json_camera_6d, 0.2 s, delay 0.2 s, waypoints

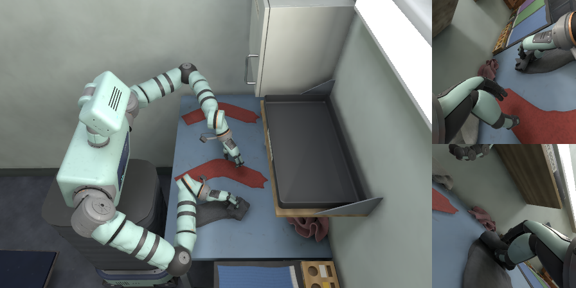R 71 245 1143, 63 65 43, 70 -22 -68, 8, tips 13 32 103, 17 52 105, 3 52 105. L 66 74 1205, 3 63 78, -72 -52 45, 43, tips 13 -12 105, 17 -67 105, 3 -67 105. Base. Camera 1072, -2 -63 -77
{"right": {"position": [0.071, 0.245, 1.143], "rotation": [0.347, -0.731, 0.587, 0.696, -0.218, -0.684], "gripper": 0.008, "thumb": [0.013, 0.032, 0.103], "index": [0.017, 0.052, 0.105], "middle": [0.003, 0.052, 0.105]}, "left": {"position": [0.066, 0.074, 1.205], "rotation": [-0.689, 0.574, -0.443, -0.724, -0.523, 0.449], "gripper": 0.043, "thumb": [0.013, -0.012, 0.105], "index": [0.017, -0.067, 0.105], "middle": [0.003, -0.067, 0.105]}, "base": [0.000, 0.000, 0.000]}

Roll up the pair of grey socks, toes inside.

{"right": {"position": [0.058, 0.239, 1.148], "rotation": [0.348, -0.733, 0.585, 0.719, -0.192, -0.668], "gripper": 0.008, "thumb": [0.013, 0.031, 0.103], "index": [0.017, 0.051, 0.105], "middle": [0.003, 0.052, 0.105]}, "left": {"position": [0.067, 0.074, 1.205], "rotation": [-0.683, 0.579, -0.446, -0.730, -0.519, 0.444], "gripper": 0.043, "thumb": [0.013, -0.012, 0.105], "index": [0.017, -0.067, 0.105], "middle": [0.003, -0.067, 0.105]}, "base": [0.000, -0.001, 0.000]}
